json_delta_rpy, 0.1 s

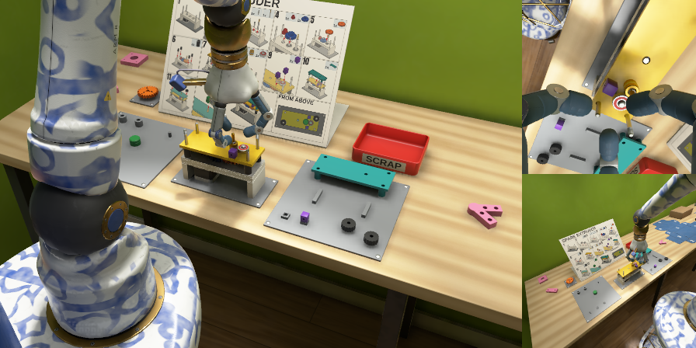R 431 -55 131, 1 0 -100, 99 -16 1, 33, tips 0 -24 132, 21 12 132, -21 12 133. Base. Camera -343 -363 694, 75 25 -62, 31 -95 -1

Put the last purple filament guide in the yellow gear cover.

{"arm": {"position": {"x": -4.5, "y": -14.0, "z": -3.7}, "rotation": {"roll": 0.1, "pitch": 0.4, "yaw": -7.4}}}
